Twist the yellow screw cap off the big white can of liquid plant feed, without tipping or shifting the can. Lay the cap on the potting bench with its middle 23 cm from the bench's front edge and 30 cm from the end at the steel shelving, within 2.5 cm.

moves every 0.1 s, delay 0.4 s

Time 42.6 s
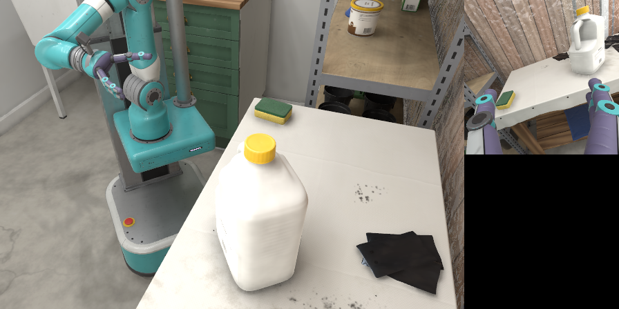C541 R443600438592507461461528412106t500437622i510562623m490562623e434574504

hold
R500499500
R500496500e500496500
R500491500e500490500
R500486500e500485500
R500483500e500482500
R500479500e500480500
R500475500e501479501
R500474500e501479501
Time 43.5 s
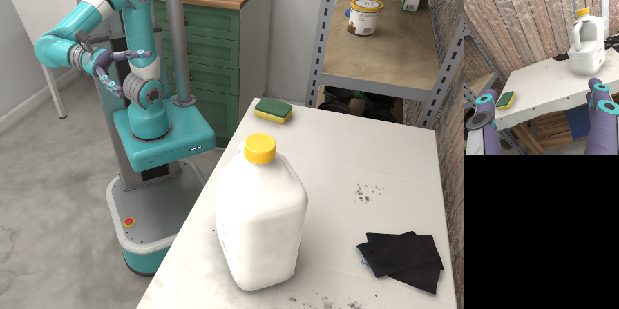C541 R443597438592507461461528412106t500437622i510562623m490562623e435570504

R500477500e500479500
R500477500e500479500
R500479500e500479500
R500479500e500479500
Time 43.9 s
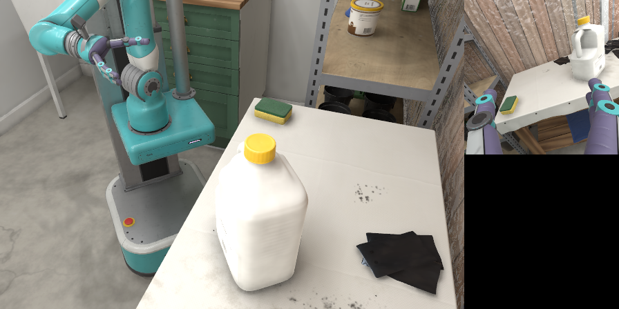C541 R443589438592507461461528412106t500437622i510562623m490562623e435564504

R500479499e500479500
R500479499e500479500
R500480500e500479500
R500481500e500479500
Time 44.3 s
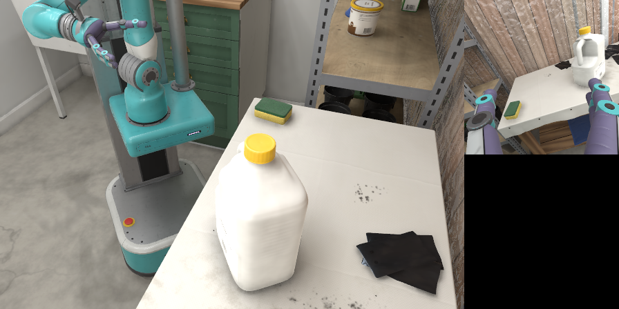C541 R443579438592507461461528412106t500437622i510562623m490562623e435555504

R500479500e500479500
R500479500e500479500
R500479500e500479500
R500480500e500479500
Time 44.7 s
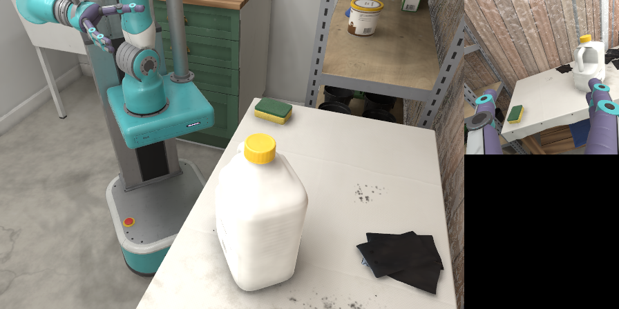C541 R443571438592507461461528412106t500437622i510562623m490562623e435546504

R500479500e500479500
R500479500e500479500
R500479500e500479500
R500480500e500479500
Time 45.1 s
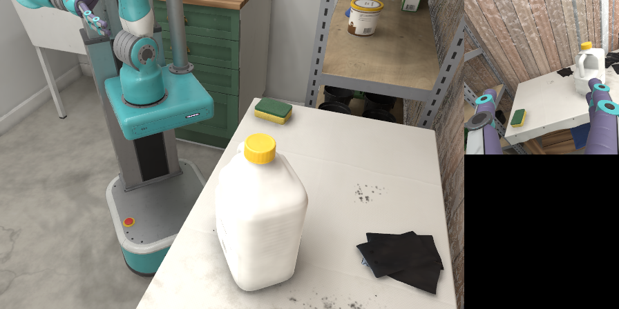C541 R443562438592507461461528412106t500437622i510562623m490562623e435538504

R500480500e500479500
R500479500e500479500
R500478500e500479500
R500478500e500479500
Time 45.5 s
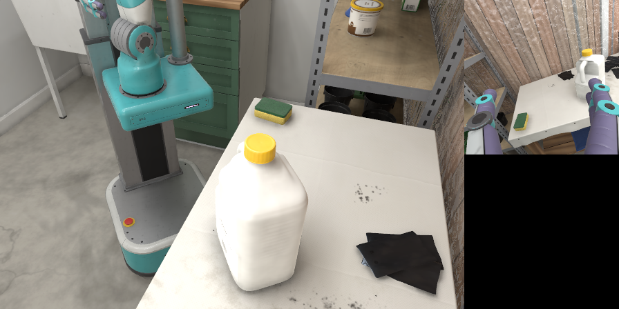C541 R443553438592507461461528412106t500437622i510562623m490562623e435529504

R500479500e500479500
R500480500e500479500
R500479500e500479500
R500480499e499479499
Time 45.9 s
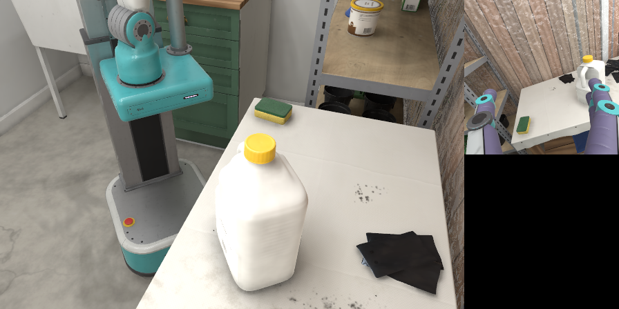C541 R443544438592507461461528412106t500437622i510562623m490562623e435520504

R500483499e499479499
R500488500e498481498
R500493500e499488499
R500497500
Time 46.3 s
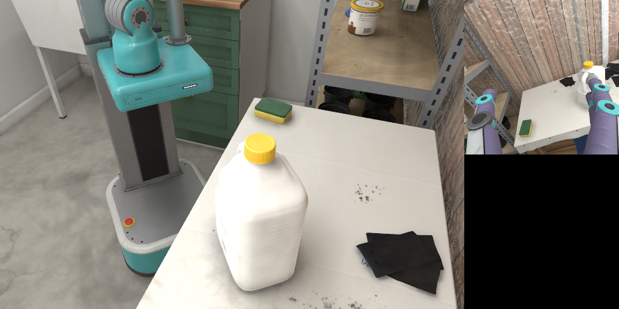C541 R443536438592507461461528412106t500437622i510562623m490562623e435511504

hold
hold
hold
R508504492502503506500t500505500i500495500m500495500
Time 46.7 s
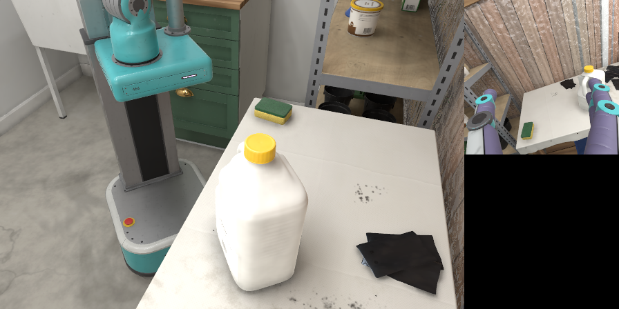C541 R443530438592507461461528412106t500437622i510562623m490562623e434504504

R517509483504506513500t500512500i500488500m500488500
R527513473506510519500
R532515467507512521500t500510499i500490499m500490499
R535515463508514521500t500507499i500490499m500490499
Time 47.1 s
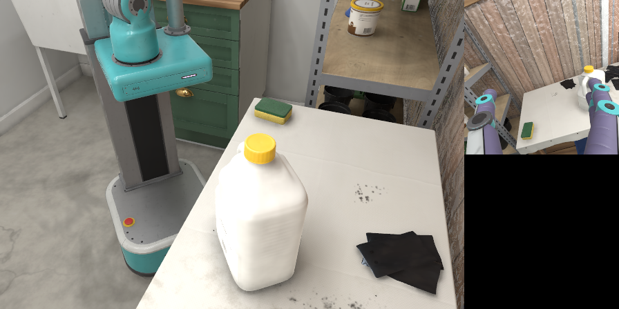C541 R443530438592508461461528413106t500437622i510562623m490562623e435504505

R536514463508514519500t500506500i500489500m500489500
R537513463508514517500t500505500i500495500m500495500
R537514463507514515500t500506500i500494500m500494500
R538514463506513513500t500507500
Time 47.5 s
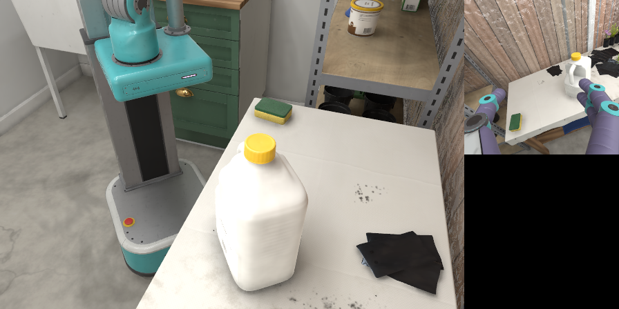C541 R453536428583531453446524420087t500449622i510550623m490550623e436505511

R538515463506512512500t500503501i500493500m500493500
R539515462506512510500t500499500i500498500m500498500
R539516462505512508500t500502500
R538518462504512507500t500507500i500495500m500495500
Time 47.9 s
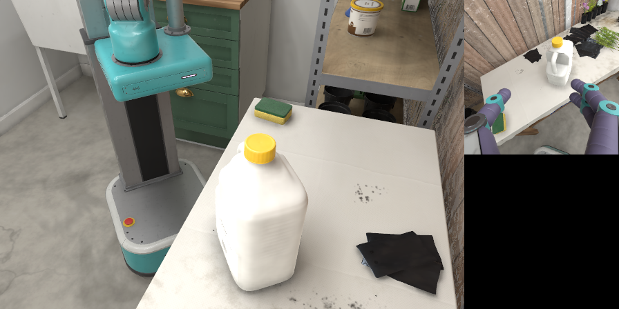C541 R467543412562556445427517434071t500456622i510541623m490541623e430504509

R536519463503512506500t500518498i500487499m500487499
R535521462503512505500t500501500i500502500m500502500
R533523462502512505500
R531525461502512504500
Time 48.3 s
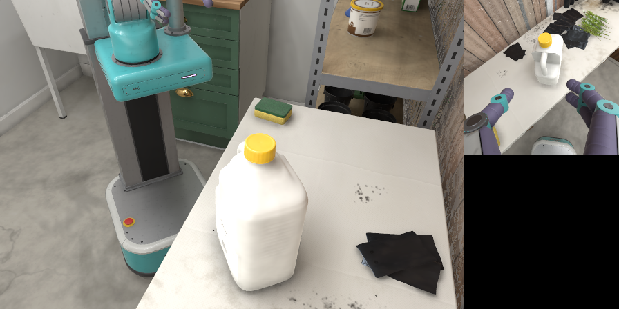C541 R483550397543569442415510448064t500458623i510537623m490537623e434504491

R529526462501512503500i500504500m500504500
R525525465500511503500
R519523471499509503500
R513519478499507502500
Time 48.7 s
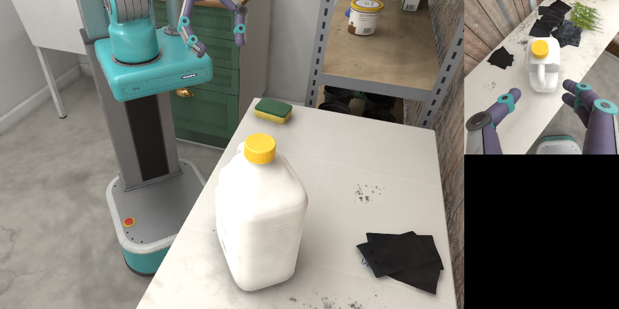C541 R497558382528575440407505464054t500465622i510534623m490534623e447511472

R508513484499505501500
R504507491
R502502497
hold
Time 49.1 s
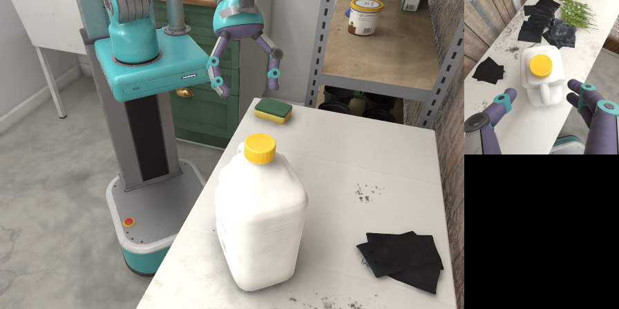C541 R508569366514577438402501479061t500462623i510538623m490538623e462528455

hold
R500507495
R500513490
R501518486
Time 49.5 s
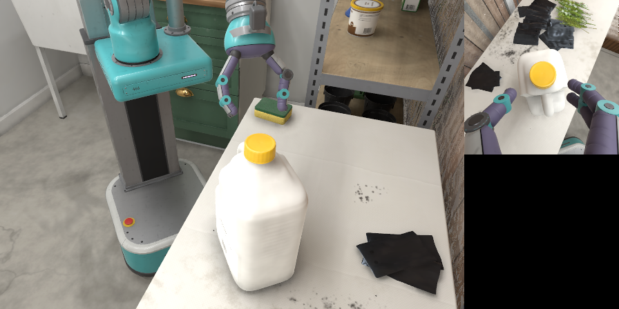C541 R509572363511577437402500482061t500462623i510538623m490538623e464532452

R501519485
R501517487
R501513490
R501509493
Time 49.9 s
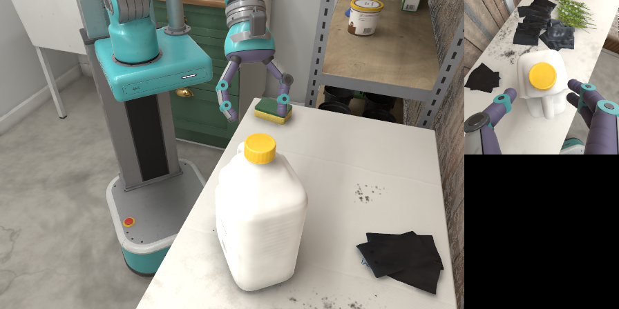C541 R509575361511577437402500482061t500462623i510538623m490538623e465534451

R501506495
hold
R500501499
hold
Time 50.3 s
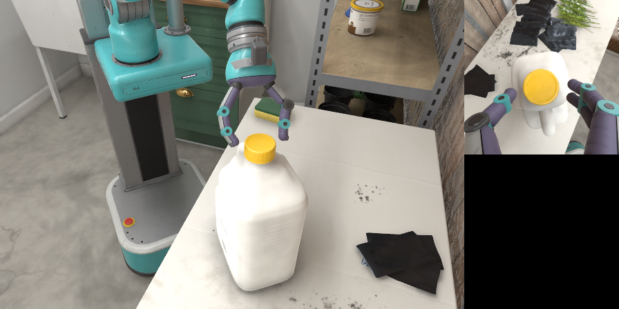C541 R510581356511577437402500482061t500462623i510538623m490538623e466541446

hold
Rt500504500i500495500m500495500
hold
Rt500504500i500495500m500495500
Rt500504500i500495500m500495500
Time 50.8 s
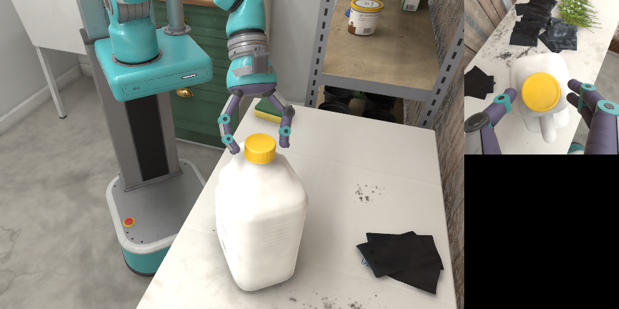C541 R510583355511577437402500482061t500462623i510538623m490538623e467543445

Rt500505500i500495500m500495500
Rt500505500i500495500m500495500
Rt500505500i500495500m500495500
Rt500505500i500495500m500495500
R500500500500501500500t500500499i500499500m500495500
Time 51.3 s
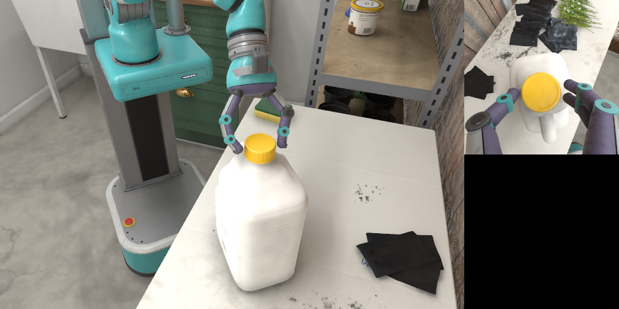C541 R510583355511577437402500482052t500466623i510532623m490532623e467543445

Rt500506498i500496499m500496499
Rt500519495i500487497m500488497
Rt500530490i500479494m500480494
R500501500t500532488i500476493m500477493
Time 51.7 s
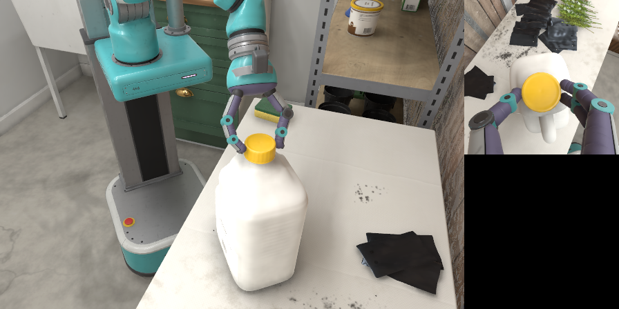C541 R510583355511577437402500482043t500470623i510528623m490527623e467543445

R500504499t500531487i500475492m500476492
R500506498
R500508498
R500509498
hold
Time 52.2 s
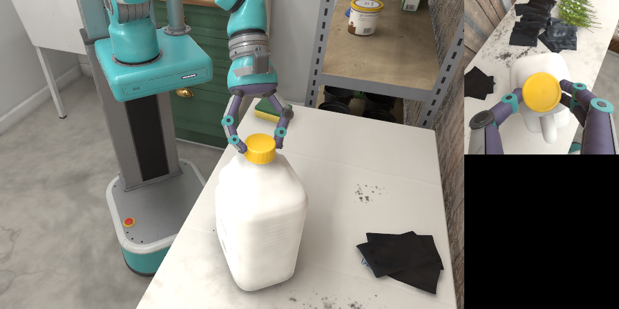C541 R510583355511577437401500483039t500473622i510527623m490526623e467543445

R500508498501500500500
hold
hold
R500508498501497500500
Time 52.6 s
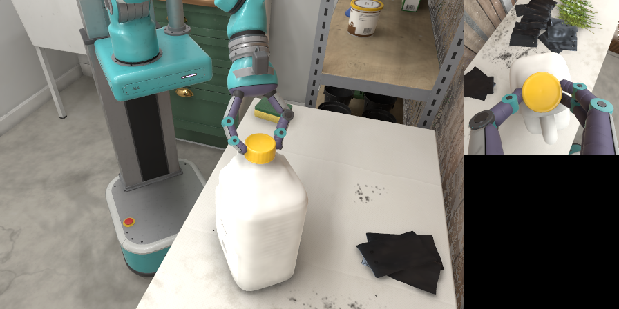C541 R510584355511576436401500483039t500473622i510527623m490526622e467543445

R500508498501495500500
R500508498501493501500
R500508498501493501500
hold
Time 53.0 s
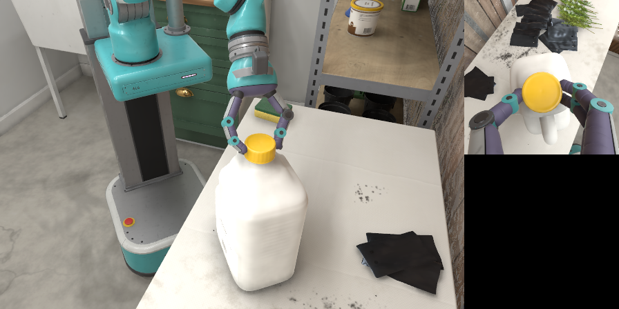C541 R510584355512576436402500482039t500473621i510527623m490526622e467543445

R500508498501497500500
hold
R501508498
hold
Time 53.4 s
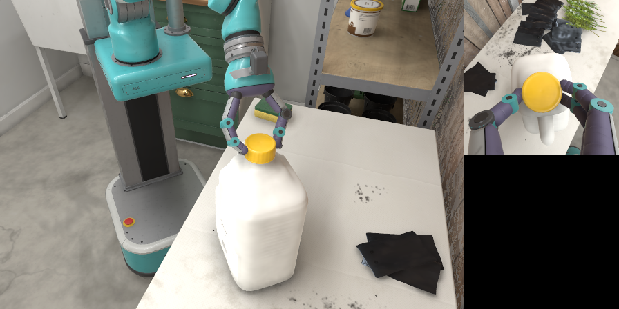C541 R510584355516576437403500475039t500473622i510527623m490526622e465541445

hold
R500508498501496501500
R500508498501494501500
hold
Rm500478495
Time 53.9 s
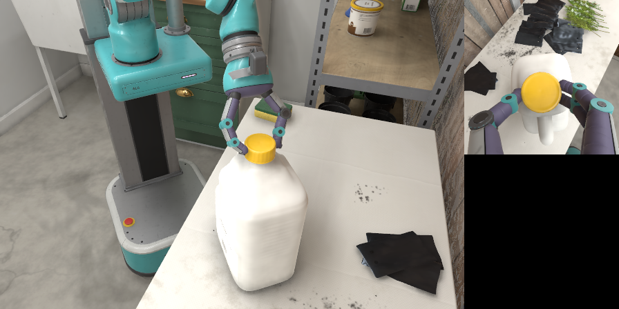C541 R510584355517576437403501475039t500472622i510526622m490525622e465541445

hold
hold
R500508498501494501500
R500508498501492501500
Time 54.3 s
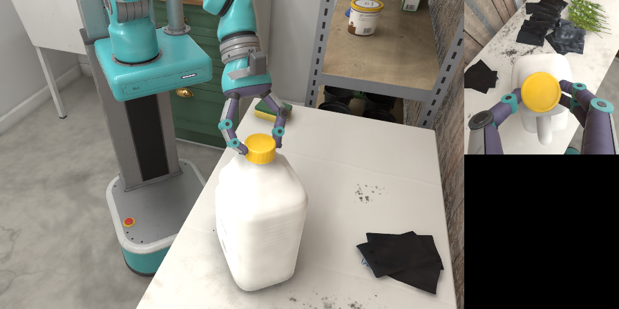C541 R510584355519576438404501472039t500472622i510526622m490525622e464541445

hold
hold
hold
R501508498500495500500
R501508498500493500500
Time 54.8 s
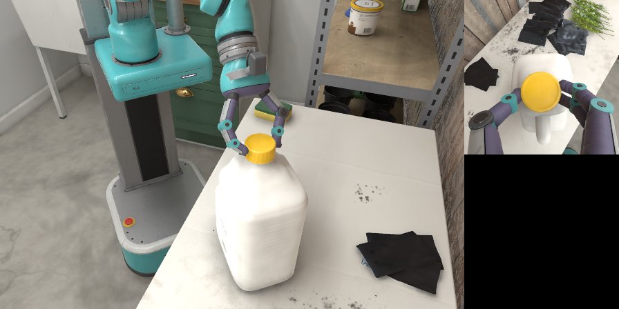C541 R510584355521576439405500468039t500472622i510526622m490524622e464540445

R501508498501493501500
hold
R501508498
hold
hold
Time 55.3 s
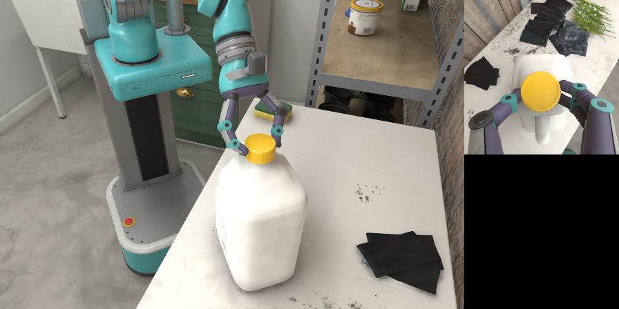C541 R510584355523576439406501466039t500472622i510526622m490524621e463539445

R501508498500494501500t500532487m500480495
R501508498500492501500
hold
R501508498
hold
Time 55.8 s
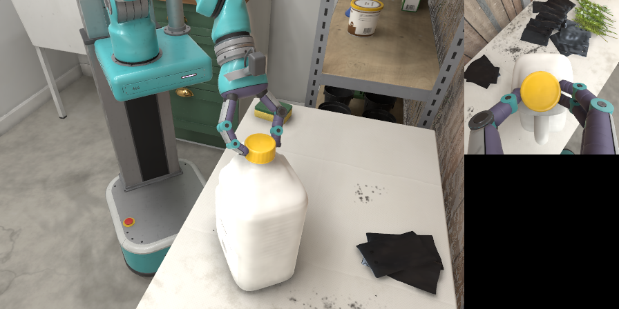C541 R510584355524576440407500464039t500472622i510526622m490524621e463539445

hold
R501508498501494500500m500481497
R501508498501492500500
hold
R501508498
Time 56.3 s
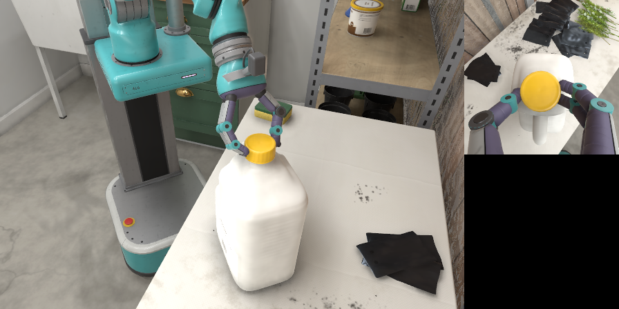C541 R509584355526576440408500461039t500471622i510526622m490524621e462539445

hold
hold
R501508498501494501500
R501508498501492501500
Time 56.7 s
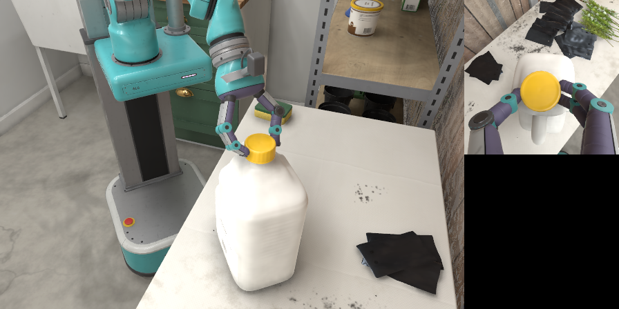C541 R509584355528576441410501457039t500471622i510526622m490524621e461538445

hold
hold
hold
hold
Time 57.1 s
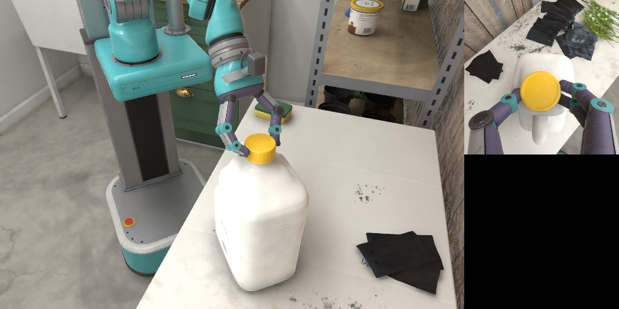C541 R509584355530576443411500454039t500471622i510526622m490524621e461539444

hold
hold
hold
hold
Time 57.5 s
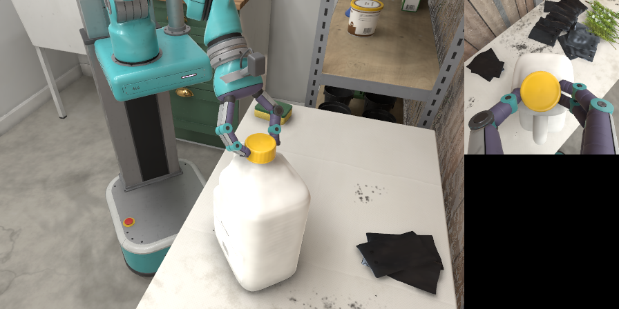C541 R510584355531576443412500453039t500472622i510526622m490524621e461539444

hold
hold
hold
hold
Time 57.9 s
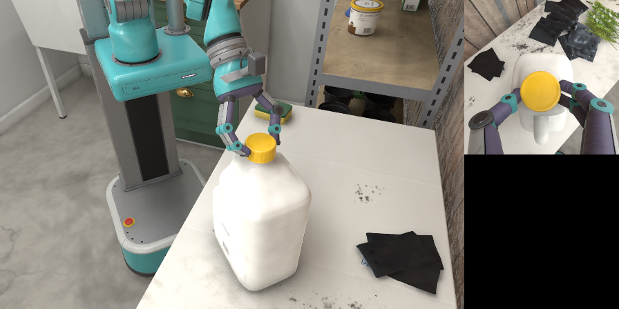C541 R510584355531576443412500452039t500472622i510526622m490524622e460538444

hold
R500506495500504500500t500522493i500484496m500487498
R500504495500508500500t500505499i500496500m500497500
R501501496500506500500t500499500i500501500m500501500
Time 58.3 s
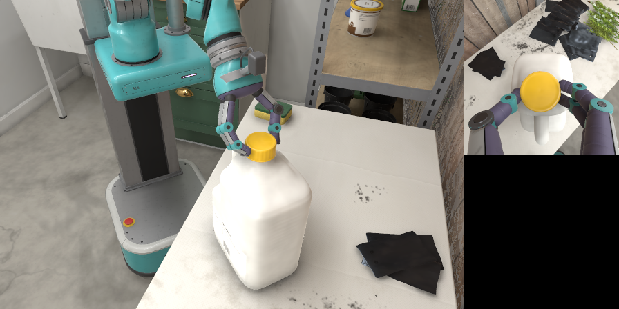C541 R510584356532576444413500451039t500472622i510526622m490524622e460538445

R500498496t500498500i500503500m500502500
R498498496500501500500t500499500i500505500m500504500
R498499498t500498500i500507500m500507500
Rt500491500i500512500m500514501
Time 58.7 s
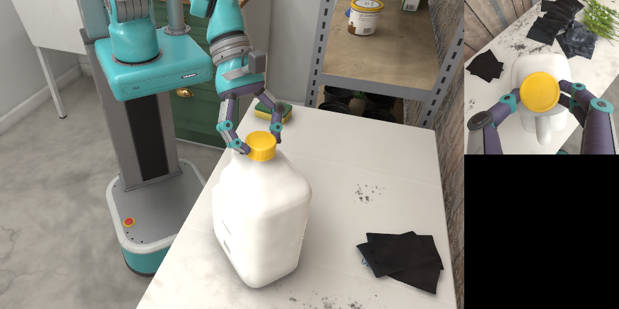C541 R510584356528576442410500457041t500469622i510526623m490524622e461538445

Rt500491500i500511500
R499500499t500492500m500509501
Rt500499500i500504500
R501500501500501500500m500502500
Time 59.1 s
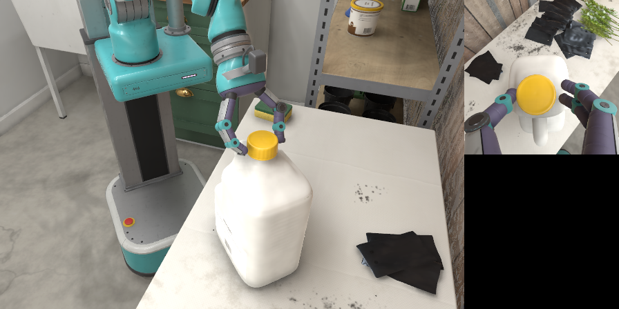C541 R510583355527577442409500458052t500464622i510531623m490529622e461538445

R504501503500508500500
R506501505500514500500m500501500
R505500504500515500500t500501500
R502500502500513500500
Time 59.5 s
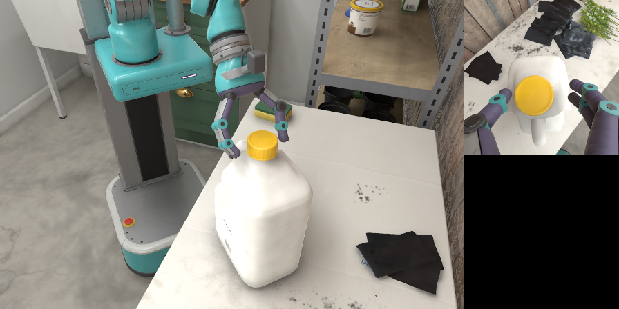C541 R509583355527576442409500458069t500456622i510540623m490540623e461538445

R501500500500509500500
R500500500500506501500
hold
R500501500500501500500
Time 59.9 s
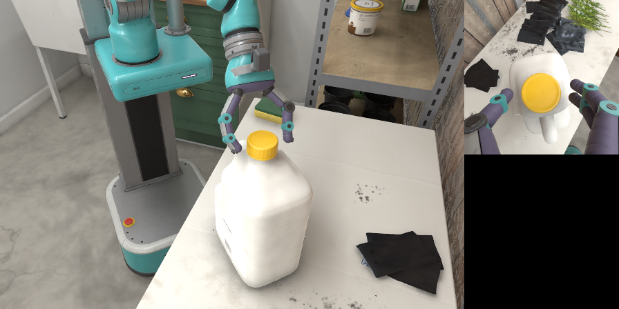C541 R511583356517576438403500475068t500458622i510540623m490540623e465539447

hold
hold
Rt500504500i500495500m500496500
Rt500505500i500494500m500495500
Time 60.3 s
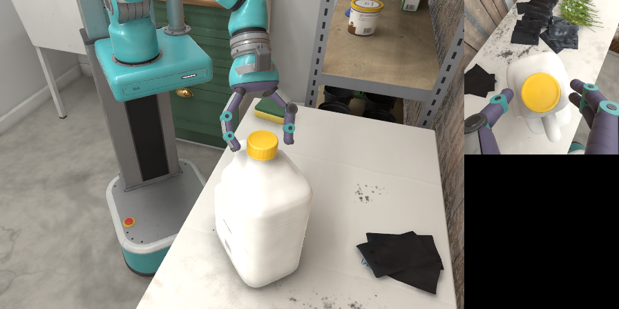C541 R511583356511577437402500482068t500458622i510540623m490540623e467541447

Rm500495500
Rt500503500i500494500m500495500
Ri500495500m500495500
Rt500502500i500495500m500495500
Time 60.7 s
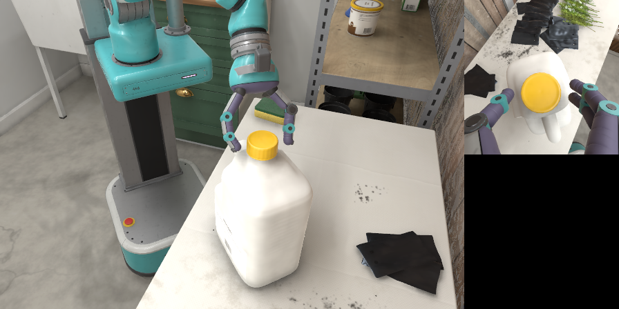C541 R511583356512577437402500482065t500460622i510539623m490539623e467541447

Rt500505500i500495500m500495500
Ri500495500m500495500
Rt500505500i500495500m500495500
Rt500505500i500495500m500495500
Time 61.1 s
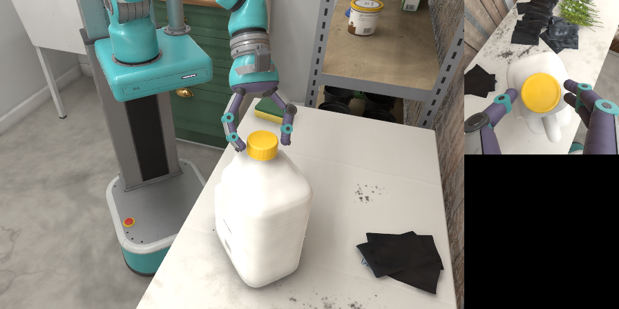C541 R511583356512577437402500482055t500463622i510532623m490533623e467541446

Rt500505500i500501500m500495500
Rt500501500i500500501m500499500
Rt500511497i500491498m500491498
Rt500523493i500482495m500482495
Rt500531488i500476492m500475492
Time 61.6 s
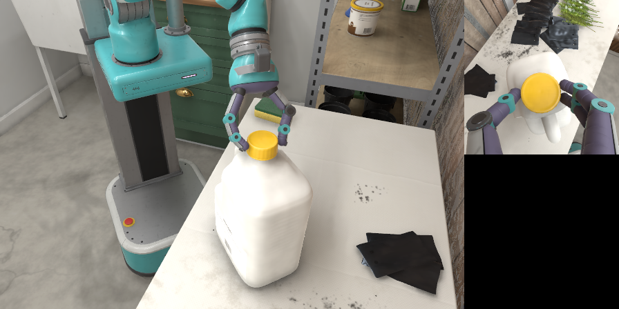C541 R511583356512577437402500482044t500469622i510528623m490527623e467541446

R500502500i500477493
R500505499t500531488i500476493m500475492
R500507499
R500509498
hold
R500509498
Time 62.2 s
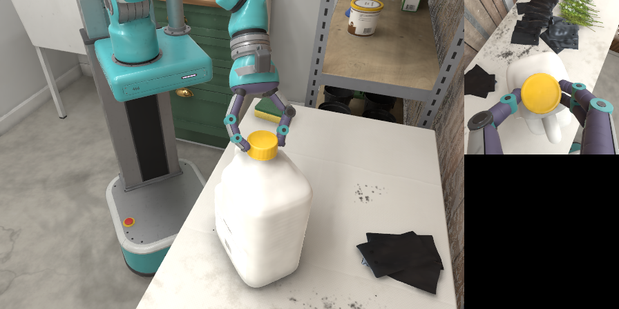C541 R511584356512576437402500482040t500472621i510526623m490526623e467541446

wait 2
R500509498501497501500
R500509498501494501500
R500508498501493500500
R500508498501493500500
